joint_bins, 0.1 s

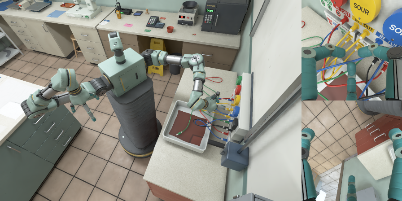R joints 163 69 -106 123 -109 162 116, 218 -346 440, 0 0 -100, 57 82 0, 142, tips 0 -82 147, 71 41 147, -71 41 147. L joints 104 25 -112 85 114 -142 -60, 624 324 259, 28 79 -54, 90 -2 44, 27, tips 0 21 133, 18 -11 132, -19 -11 132. Torso joints 434. Base. Camera 852 -349 1132, -51 33 -79, 63 77 -8

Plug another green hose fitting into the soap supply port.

128 128 128 128 128 128 128 255 128 128 128 128 128 128 128 128 128 137 139 121 138 138 135 152 47 128 128 128 128 128 128 128 128 128 128 128 128 128
